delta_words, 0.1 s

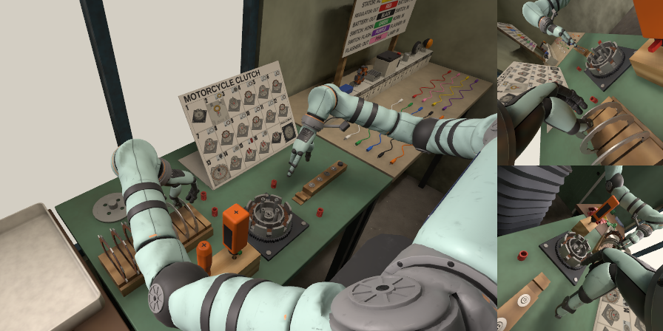R 180 593 700, 0 100 0, -66 0 -75, 58, tips 13 -9 104, 13 87 105, 5 36 63. L -125 591 543, 0 100 0, -71 0 -70, 18, tips 13 -24 104, 20 -55 105, 5 -54 105. Base. Camera 709, 4 65 76, 100 -6 0

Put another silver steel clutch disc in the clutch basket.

R right 0 open 1t501499499i500500500m500500500 L right 0 close 9t500495500i500504500m500505500 B500500500
